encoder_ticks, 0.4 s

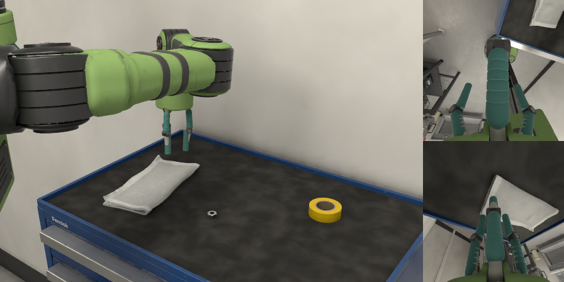R joints 77 50 -81 63 -93 90 -104, 537 -378 1018, -10 6 -99, -89 -45 6, 40. L joints 103 5 -82 90 -77 99 -93, 409 -61 1207, 0 0 -100, 0 -100 0, 102. Torso joints 860. Camera -570 -331 1517, 91 -11 -41, -13 -99 -2
2920,2614,1131,2763,995,3071,862,40,3217,2106,1111,3072,1168,3170,986,102,860

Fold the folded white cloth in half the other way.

2916,2599,1129,2732,988,3060,846,43,3216,2105,1111,3070,1169,3170,985,102,860
